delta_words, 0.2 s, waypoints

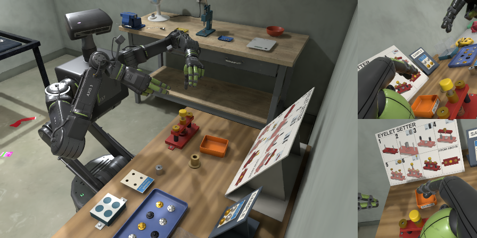R -86 504 926, 55 60 58, 70 4 -71, 96, tips 15 -12 123, 23 106 124, 6 106 125, -10 40 66, -22 39 60. L 44 579 1048, -10 80 -59, -21 57 80, 96, tips 15 12 123, 23 -106 124, 6 -106 125, -10 -40 66, -22 -39 60. Base. Camera 761, 0 59 81, 100 0 0

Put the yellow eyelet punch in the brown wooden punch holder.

R right 8 down 12 away 11 tipnear 2 cw 3 tipleft 3t500500500i500500500r500500501l501499501 L right 0 tipaway 0t500500500i500500500r500500500l501501501 B500500500
